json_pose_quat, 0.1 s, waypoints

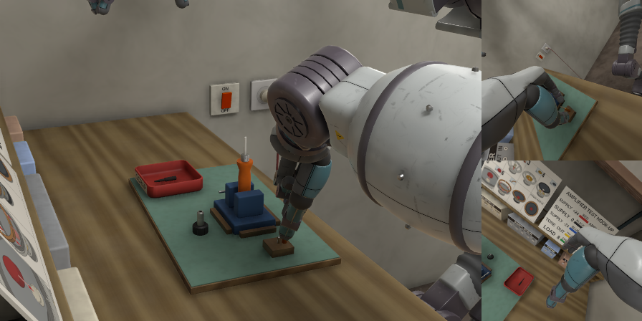R 535 -450 315, 0 0 -100, 100 0 0, 119, tips 21 -14 152, 30 130 154, 6 130 155. L 492 -90 67, 9 -20 -98, 59 80 -10, 14, tips 21 -34 153, 23 -82 155, 9 -54 93. Camera 963 510 451, -51 -78 -37, -84 54 2
{"right": {"position": [0.535, -0.450, 0.315], "rotation": [0.000, 0.707, 0.707, 0.000], "gripper": 0.119, "thumb": [0.021, -0.014, 0.152], "index": [0.030, 0.130, 0.154], "middle": [0.006, 0.130, 0.155]}, "left": {"position": [0.492, -0.090, 0.067], "rotation": [0.076, 0.308, 0.945, -0.079], "gripper": 0.014, "thumb": [0.021, -0.034, 0.153], "index": [0.023, -0.082, 0.155], "middle": [0.009, -0.054, 0.093]}}

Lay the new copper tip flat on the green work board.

{"left": {"position": [0.492, -0.090, 0.052], "rotation": [0.076, 0.307, 0.945, -0.078], "middle": [0.009, -0.054, 0.092]}}
